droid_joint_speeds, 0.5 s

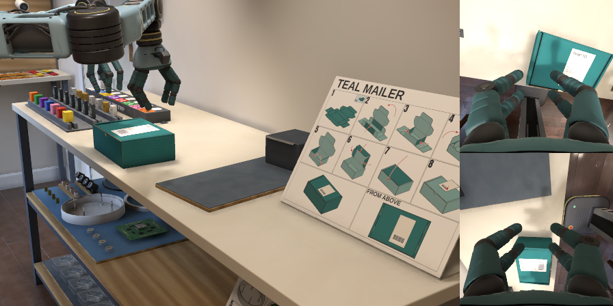R joints 90 55 -82 109 -91 94 55, 473 -218 1014, 9 0 -100, -100 3 -9, 42, tips 19 -29 131, 19 29 131, -19 29 131, -19 -28 131. L joints 79 41 -72 106 -100 95 -15, 484 126 999, 13 -7 -99, 21 -97 10, 40, tips 18 28 131, 19 -28 131, -19 -28 131, -19 28 131. Torso joints 701. Base. Camera -106 -1449 1275, 52 81 -28, 84 -54 -1

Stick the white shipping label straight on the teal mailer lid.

[0.00, 0.00, 0.00, -0.01, 0.00, 0.00, -0.01, 0.62, 0.000, 0.000, 0.000, 0.000, 0.000, 0.000, 0.000, 0.000, 0.000, 0.000, 0.000, 0.000, -0.06, 0.44, 0.13, 0.28, 0.08, -0.07, -0.01, 0.64, 0.000, 0.000, 0.000, 0.000, 0.000, 0.000, 0.000, 0.000, 0.000, 0.000, 0.000, 0.000, 0.000, 0.000, 0.000, 0.000]
